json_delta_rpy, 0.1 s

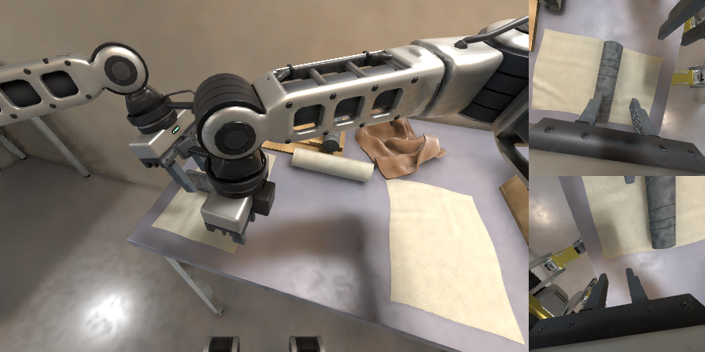R 294 33 72, 0 0 -100, 95 -31 0, 32. L 403 133 73, -10 -29 -95, -95 32 0, 47. Base. Head 0 49. Camera 118 0 397, 66 0 -75, 0 -100 0

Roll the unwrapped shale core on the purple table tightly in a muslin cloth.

{"right": {"position": {"x": 2.8, "y": 6.9, "z": -4.4}}, "left": {"position": {"x": -10.2, "y": 8.7, "z": -2.7}, "rotation": {"roll": 3.1, "pitch": -1.4, "yaw": -0.1}, "grip": 0.38}}
